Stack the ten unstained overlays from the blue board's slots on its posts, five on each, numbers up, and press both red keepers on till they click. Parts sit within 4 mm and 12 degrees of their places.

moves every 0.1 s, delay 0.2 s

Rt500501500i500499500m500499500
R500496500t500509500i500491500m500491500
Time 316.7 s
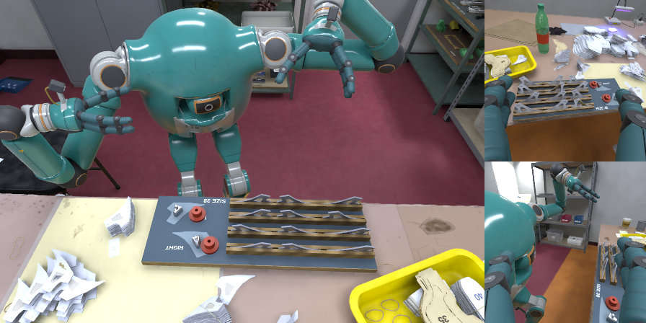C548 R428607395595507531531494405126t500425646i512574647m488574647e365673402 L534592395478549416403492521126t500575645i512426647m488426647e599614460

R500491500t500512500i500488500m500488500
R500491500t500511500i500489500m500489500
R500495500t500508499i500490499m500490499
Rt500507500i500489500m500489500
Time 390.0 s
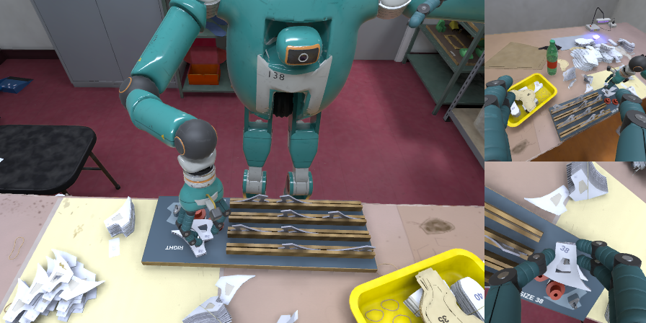C548 R475650339500598482414490449026t500478645i512522647m488522647e433609409 L581553370455549425413492548126t500575645i512426647m488426647e665569432

R495522500508500500500
R498517500505500500500
R499512500
hold
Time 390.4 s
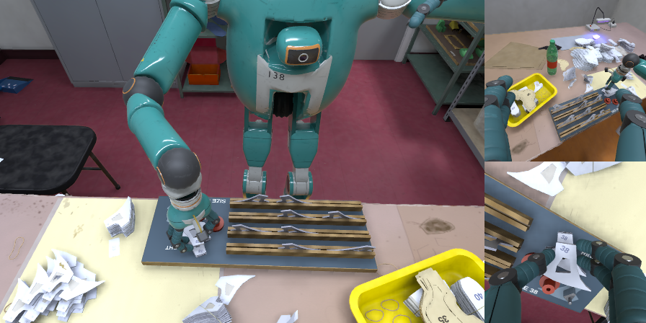C548 R470658340501600500414501448026t500478645i512522647m488522647e436608407 L582553370455549425413492548126t500575645i512426647m488426647e665569432

hold
R500500500
hold
R500500500501500500500
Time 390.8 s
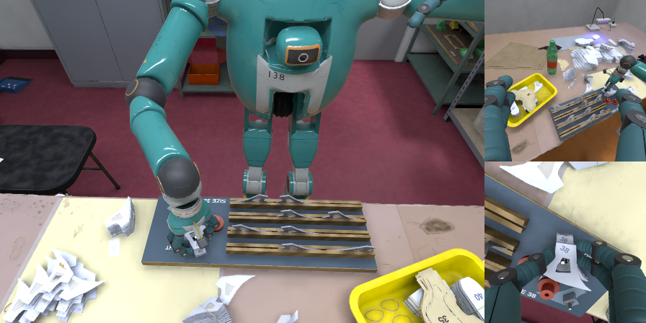C548 R470661340501600502414502448026t500478645i512522647m488522647e437609407 L582553370455549425413492548126t500575645i512426647m488426647e665569432

R501501499503500502500
R501502499506500503500
R501504499510501505500
R502505499512501507500
R502504499510500506500
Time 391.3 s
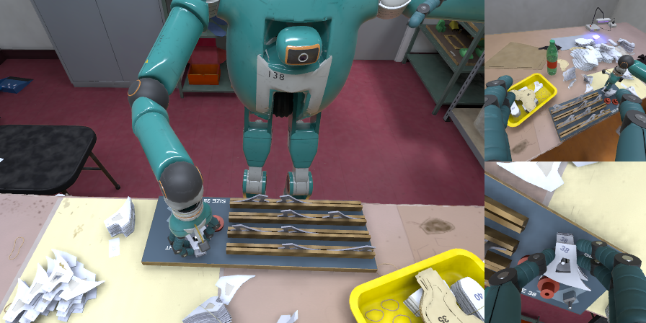C548 R470662340499600506414502448026t500478645i512522647m488522647e440608404 L581553370455549425413492548126t500575645i512426647m488426647e665569432

R501502500507500504500
R500501500504500502500
hold
hold
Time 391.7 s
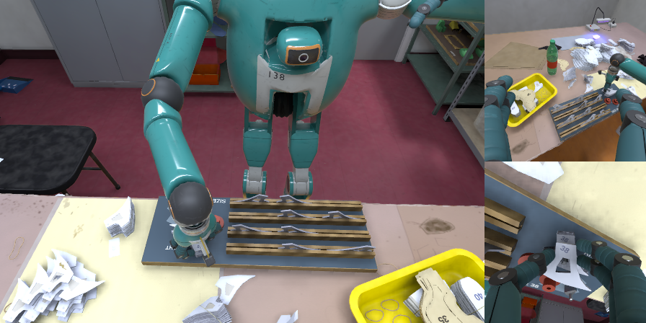C548 R470664340491597521414503449026t500478645i512522647m488522647e450603398 L582553370455549425413492548126t500575645i512426647m488426647e665569432

hold
R500502501500498501500
R501505501499496502500
R501507500
R500508500
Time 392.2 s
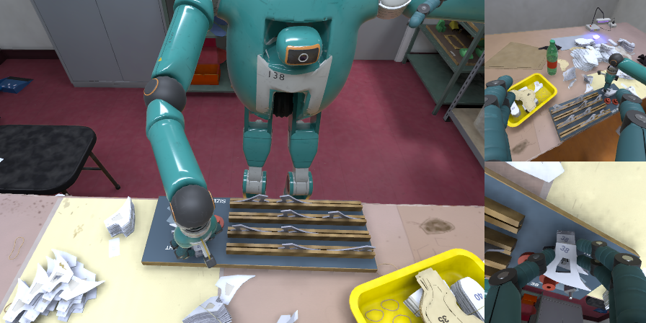C548 R470664340490597522415503448026t500478645i512522647m488522647e452603398 L582553370455549425413492548126t500575645i512426647m488426647e665569432

R500507500
R500506500
R500503500
R500502500
